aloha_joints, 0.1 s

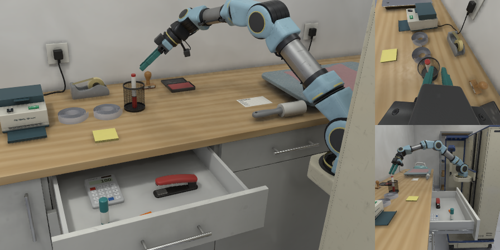R joints 70 46 -4 60 49 53 -76, 531 -827 1059, 67 -23 -71, -33 -94 0, 20. Torso joints 627. Camera 947 575 1537, -35 -82 -44, -92 39 2
[1.225, 0.810, -0.066, 1.051, 0.852, 0.931, -1.324, 0.25, 0.627]

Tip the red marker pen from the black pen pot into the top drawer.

[1.227, 0.833, -0.062, 1.029, 0.856, 0.921, -1.327, 0.25, 0.627]
